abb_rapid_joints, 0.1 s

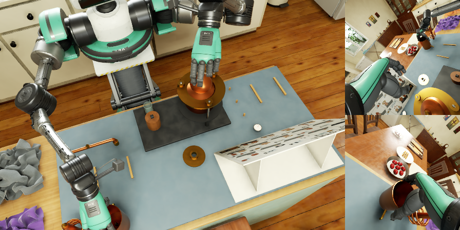R joints 94 23 -71 52 59 -68 28, 736 -175 122, 0 0 -100, 100 1 0, 96, tips 15 -12 123, 21 106 124, 4 106 125, -12 107 122, -28 104 102. L joints 101 59 -48 108 89 -90 21, 481 200 342, 12 -6 -99, -87 47 -14, 37, tips 16 -20 124, 24 -73 126, 6 -73 125, -9 -40 66, -21 -39 59. Torso joints 233. Base. Camera 930 13 929, -51 11 -85, 31 95 -7
T_ROB_R: MoveAbsJ [93.8,23.0,-71.0,51.7,59.2,-68.0,27.8], vmax, fine, tool0;
T_ROB_R: g_MoveTo 96.0;
T_ROB_R: Set_thumb [14.9,-12.0,122.7];
T_ROB_R: Set_index [21.2,105.5,124.3];
T_ROB_R: Set_middle [3.9,106.2,125.5];
T_ROB_R: Set_ring [-12.2,107.2,121.8];
T_ROB_R: Set_little [-28.3,104.3,102.3];
T_ROB_L: MoveAbsJ [100.6,59.1,-47.8,108.3,89.0,-89.9,20.9], vmax, fine, tool0;
T_ROB_L: g_MoveTo 37.4;
T_ROB_L: Set_thumb [15.6,-20.3,124.1];
T_ROB_L: Set_index [24.3,-72.6,125.5];
T_ROB_L: Set_middle [6.3,-72.9,125.4];
T_ROB_L: Set_ring [-9.5,-40.4,66.1];
T_ROB_L: Set_little [-21.3,-39.3,59.1];
Set_torso [233.2];
Set_base [0.0,0.0,0.0];

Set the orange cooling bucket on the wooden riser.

T_ROB_R: MoveAbsJ [93.7,23.0,-71.0,51.6,59.2,-67.9,27.7], vmax, fine, tool0;
T_ROB_R: g_MoveTo 95.8;
T_ROB_R: Set_thumb [14.9,-12.1,122.7];
T_ROB_R: Set_index [21.1,104.7,124.8];
T_ROB_R: Set_middle [3.8,106.4,125.5];
T_ROB_R: Set_ring [-12.2,107.3,121.8];
T_ROB_R: Set_little [-28.2,104.2,102.6];
T_ROB_L: g_MoveTo 37.2;
T_ROB_L: Set_thumb [15.3,-20.0,124.1];
T_ROB_L: Set_middle [6.3,-72.9,125.6];
T_ROB_L: Set_ring [-9.5,-40.5,66.3];
T_ROB_L: Set_little [-20.7,-39.4,58.9];
Set_base [0.0,0.1,0.0];
